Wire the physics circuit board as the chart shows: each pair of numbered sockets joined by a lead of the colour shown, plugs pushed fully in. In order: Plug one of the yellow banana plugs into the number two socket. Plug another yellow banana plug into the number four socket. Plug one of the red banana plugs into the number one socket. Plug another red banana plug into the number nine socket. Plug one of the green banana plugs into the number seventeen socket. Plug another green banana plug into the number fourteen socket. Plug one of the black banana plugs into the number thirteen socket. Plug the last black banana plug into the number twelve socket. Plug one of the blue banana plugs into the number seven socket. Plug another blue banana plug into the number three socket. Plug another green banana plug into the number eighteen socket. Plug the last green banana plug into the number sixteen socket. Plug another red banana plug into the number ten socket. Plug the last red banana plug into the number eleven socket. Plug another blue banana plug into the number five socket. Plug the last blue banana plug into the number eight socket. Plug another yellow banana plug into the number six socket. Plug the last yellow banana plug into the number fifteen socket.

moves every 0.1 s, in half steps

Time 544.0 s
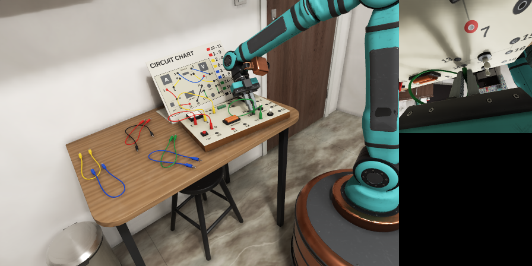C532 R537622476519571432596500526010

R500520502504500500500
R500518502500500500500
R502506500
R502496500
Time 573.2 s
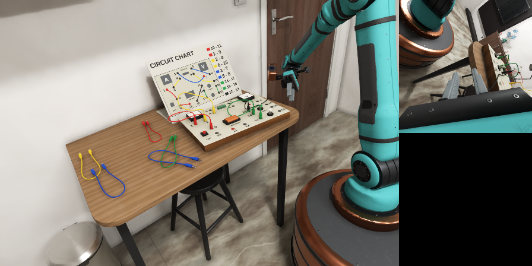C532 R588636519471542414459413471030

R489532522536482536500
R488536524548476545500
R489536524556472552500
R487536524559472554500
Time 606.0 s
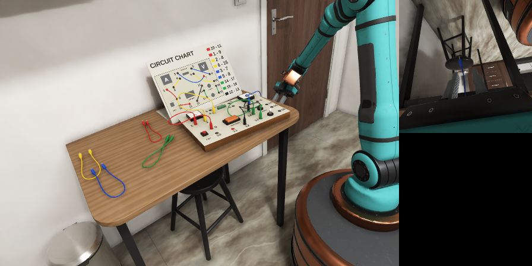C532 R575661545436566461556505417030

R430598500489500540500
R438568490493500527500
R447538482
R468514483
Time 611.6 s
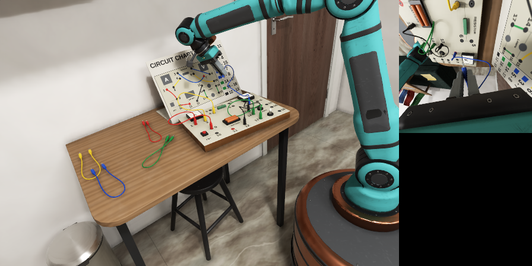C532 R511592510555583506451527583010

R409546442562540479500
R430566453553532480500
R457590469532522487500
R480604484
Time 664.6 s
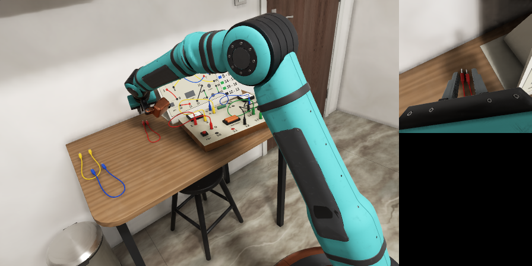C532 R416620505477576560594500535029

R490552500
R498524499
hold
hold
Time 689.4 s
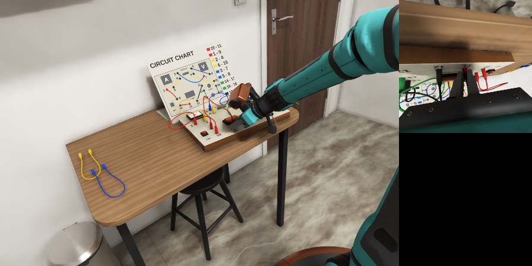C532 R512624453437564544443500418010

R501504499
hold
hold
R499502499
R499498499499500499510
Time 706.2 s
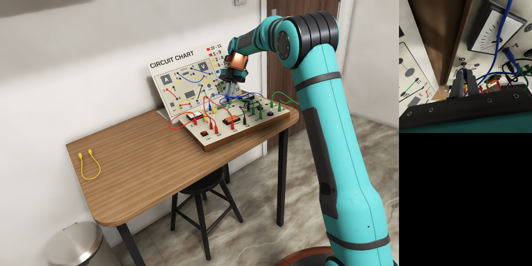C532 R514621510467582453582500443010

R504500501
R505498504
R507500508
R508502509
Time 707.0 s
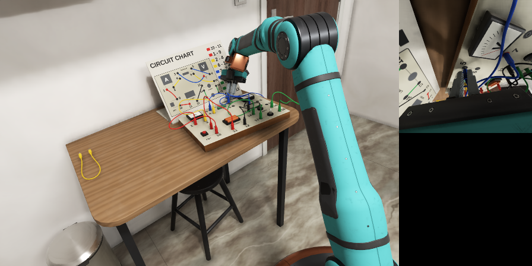C532 R515622511468583454582500443010

R500520497501500498500
R501520498497500500500
R501512498497500500500
R501502496
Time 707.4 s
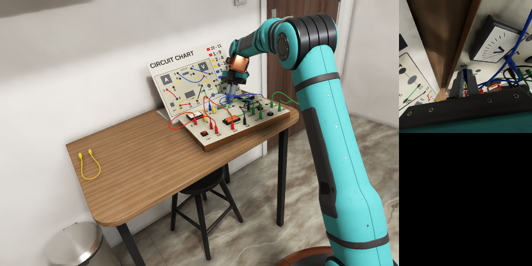C532 R515624512467582453582500443010

hold
hold
hold
hold
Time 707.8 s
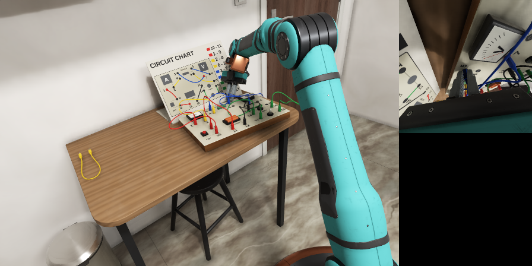C532 R515624512467582454582500442010

R501498496
R501502496
R501504496
hold
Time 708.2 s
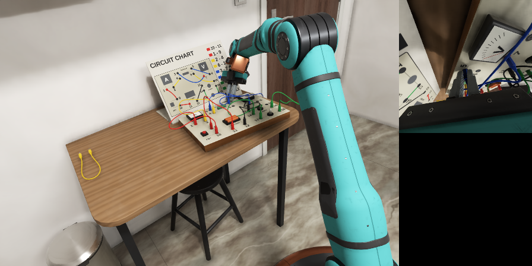C532 R515624512467582454582501442010

R500500497
R500498497498498499510
hold
R501492498
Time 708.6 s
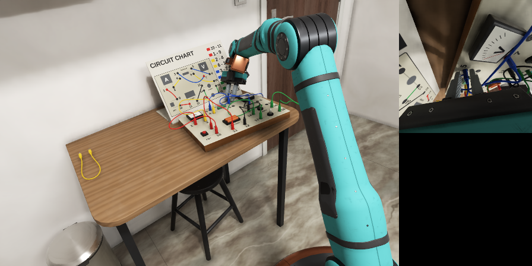C532 R515624511468582453582500443020

R508470509500500500500
R517442521
R523406532
R525380533501500498500
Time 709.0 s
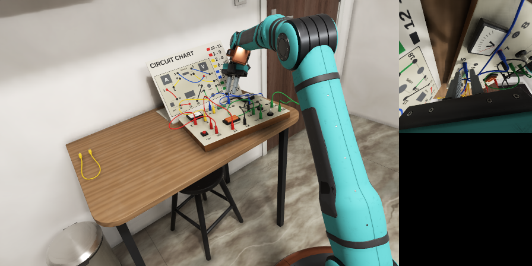C532 R518614515468582453582500443020

R522366527511500493500
R514362518522500485500
R508362509539500472500
R503368502551500466500
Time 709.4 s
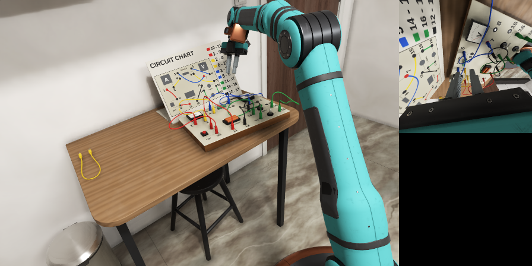C532 R520591519477591465582500443020

R502386501549500468500
R502410501538500476500
R502446501522500486500
hold
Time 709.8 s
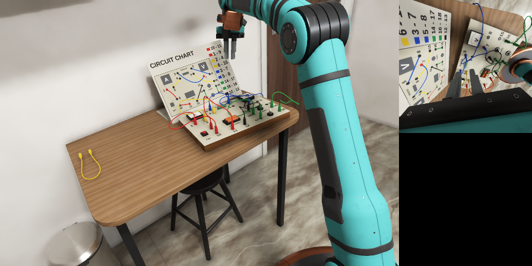C532 R521578519489598485582500443020

hold
hold
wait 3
R499498496
hold
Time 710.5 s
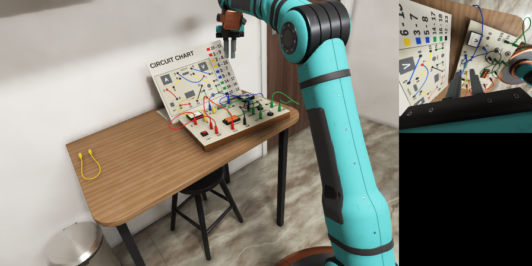C532 R521577519490598485582500443020

hold
hold
hold
R521498516500504500510
R546498537501510504500
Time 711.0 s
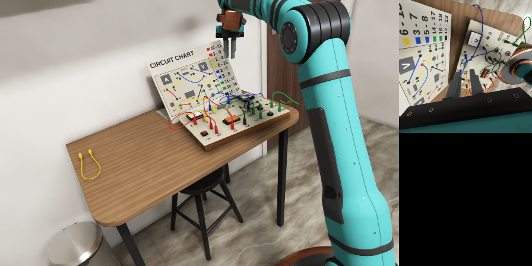C532 R521577519490598486582500442020

R578500565501516508500
R599504582500520512500
R610510592498520514500
R612522594497522516500
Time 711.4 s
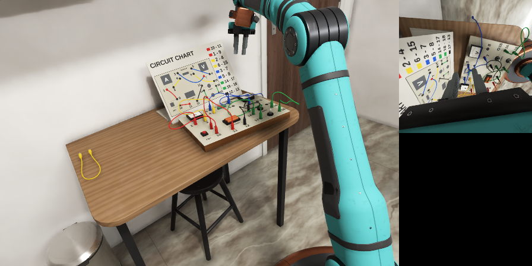C532 R535578532483598487575504434030

R605548587491520517500
R594574577487518519500
R580600567481516519500
R570616556478516520500
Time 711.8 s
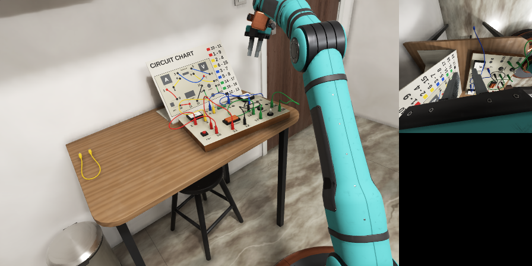C532 R552589546470594482567507426030

R562624552476514519500
R559628548476514520500
R560628549478512520500
R559630547479512518500
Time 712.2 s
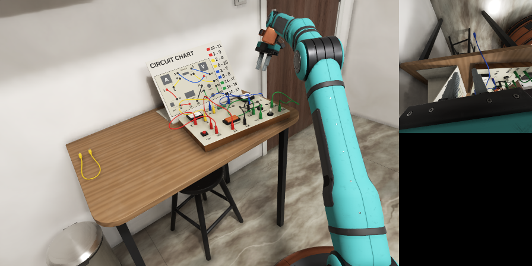C532 R563611555458586472560504420030

R553626543481510516500
R544620535484508512500
R529600523489506509500
R515578513
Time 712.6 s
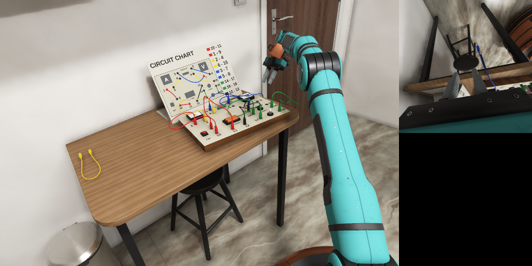C532 R571631562449580467556500417030

R505546504
hold
hold
hold
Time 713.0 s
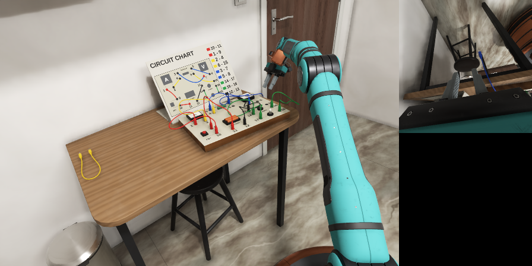C532 R571638563448579466555500416030

R499498497
hold
R499510491498498499500
R499532477496492499500
R497564457494484498500
R495594439493472496500
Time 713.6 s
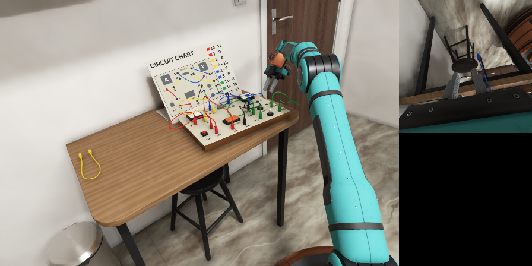C532 R571643560450578463558499419030

R493606429493466495500
R489602427493466497500
R484578433494474499500
R476550443496484500500
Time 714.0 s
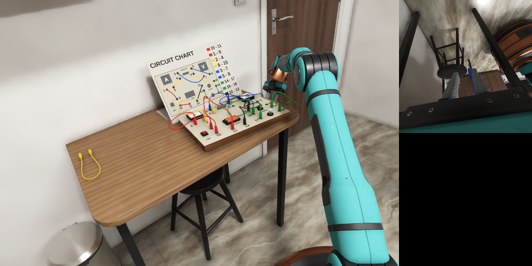C532 R570660548459577452572495431030

R476524460
R485508477498496499500
R493500490
hold
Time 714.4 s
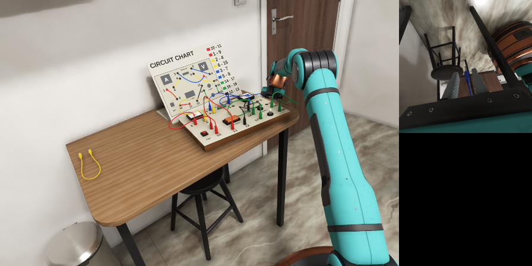C532 R567663543461577449574494433030

hold
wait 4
R497496500
hold
hold
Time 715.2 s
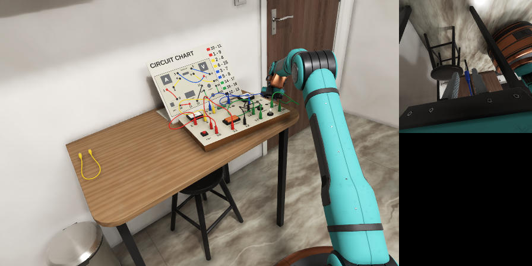C532 R567663543461577449574493434030

hold
hold
R489500484499500502493
R479500471498500503500
R474502465498500503500
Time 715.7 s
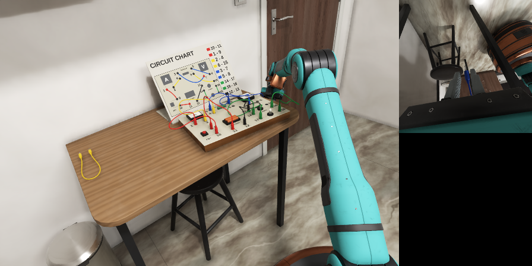C532 R565664542461576448575494434023

R475500471
R483500479
hold
hold
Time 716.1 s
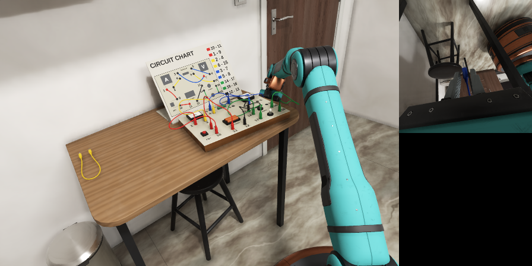C532 R562664538460575448575494434023

R498498499500500500477
hold
hold
hold
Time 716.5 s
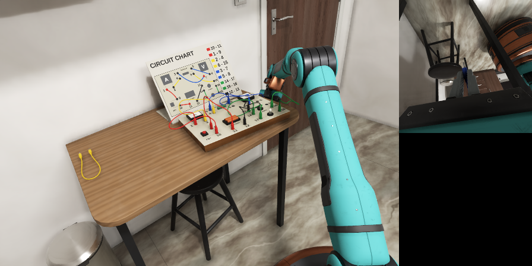C532 R562664538460575448575494434010

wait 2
R519484512
R539466525500502500500
R553436533504506501500
R549408532512512501500
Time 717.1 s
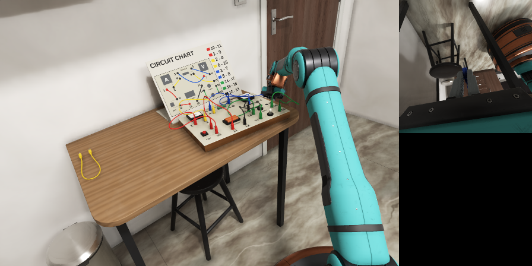C532 R566661541460575448574494433010

R537374525519518501500
R525350517521522502500
R514336511521526503500
R511330505522528505500
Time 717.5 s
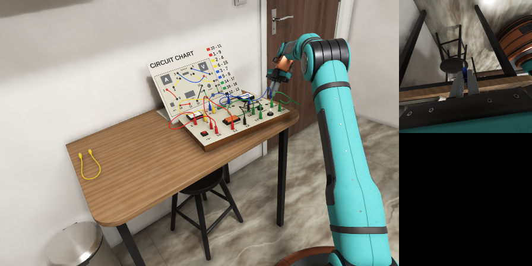C532 R572641545454579460567501426010

R504328502521530507500
R497328497520532509500
R488336483516530510500
R479348466512528512500
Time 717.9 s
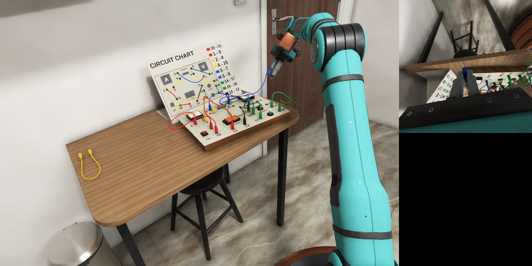C532 R573609545445581480551514415010

R462370443505526514500
R445396419498522514500
R427430394491520516500
R414460375483518517500
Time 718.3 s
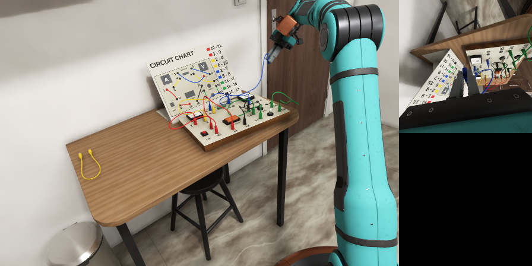C532 R565591533436576489537518409010

R410492368477516516500
R414520370473512514500
R427550392471510512500
R444576417472506509500
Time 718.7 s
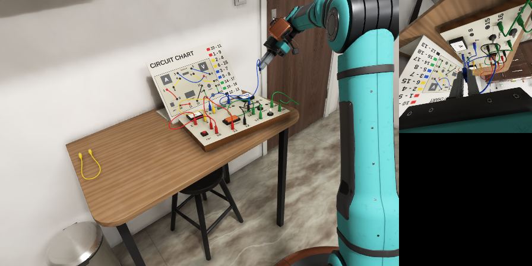C532 R550592512429569485528508404010

R467602447480504506500
R482618472
R492608488
R498584494
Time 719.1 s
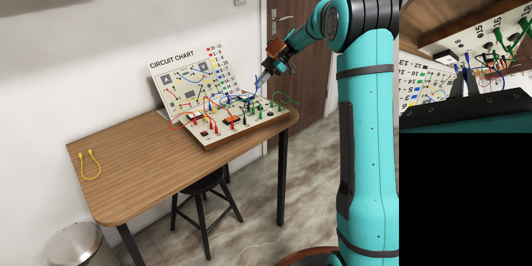C532 R546611506426565481526500403010

R500548496
R500522498
hold
hold
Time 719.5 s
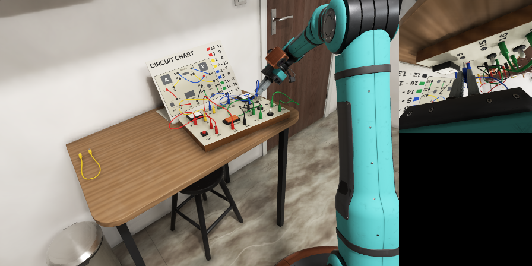C532 R546617506427565481526500403010

hold
hold
R500502498
R500506498
R500510498
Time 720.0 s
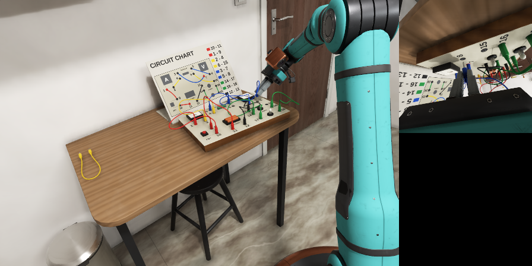C532 R546618506427565481526500403010

R500510498
R500510498
R498512498
R498516498500500498500
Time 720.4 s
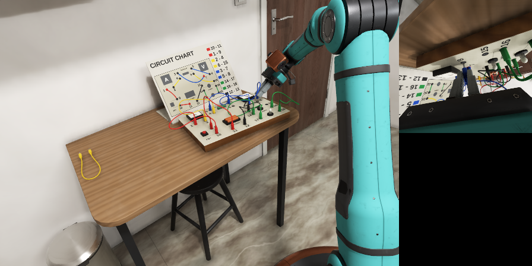C532 R546620506427565480526500403010

R498520496500500494500
R498522496
R498524496500500494500
R498518498500500500500
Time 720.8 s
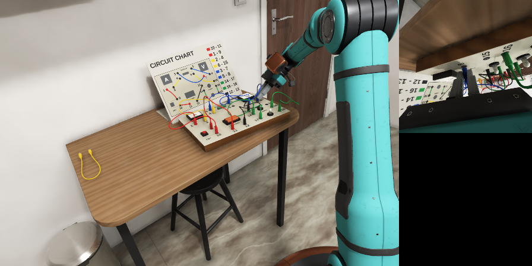C532 R546622506428566481526501403010

R498514498498500502500
R498502498
R498496498
R498494498500500500500
hold
